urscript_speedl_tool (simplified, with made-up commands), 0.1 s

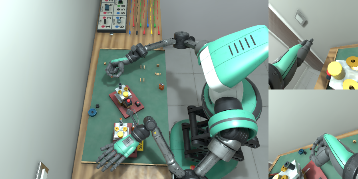R -129 1033 790, -31 45 -84, -94 -2 34, 0, tips 18 37 106, 20 52 108, 7 44 68, -10 41 60, -21 40 55. L -91 1032 349, -36 88 -30, 69 47 56, 29, tips 55 -104 74, 26 -143 97, 4 -153 102, -18 -145 97, -40 -122 85. Base. Camera 1157, 0 82 57, 100 0 0

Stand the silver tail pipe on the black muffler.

right: speedl(in_tool([0.066, -0.045, 0.016, 0.49, 0.51, -0.22]), a=5)
right: rq_move(254)
right: set_thumb([0.000, 0.000, 0.000])
right: set_index([0.000, 0.000, 0.000])
right: set_middle([0.000, 0.000, 0.000])
right: set_ring([0.000, 0.000, 0.000])
right: set_little([0.000, 0.000, 0.000])
left: speedl(in_tool([0.000, 0.000, 0.000, 0.00, 0.00, 0.00]), a=5)
left: rq_move(177)
left: set_thumb([0.000, 0.000, 0.000])
left: set_index([0.000, 0.000, 0.000])
left: set_middle([0.000, 0.000, 0.000])
left: set_ring([0.000, 0.000, 0.000])
left: set_little([0.000, 0.000, 0.000])
set_base([0.000, 0.000, 0.00])
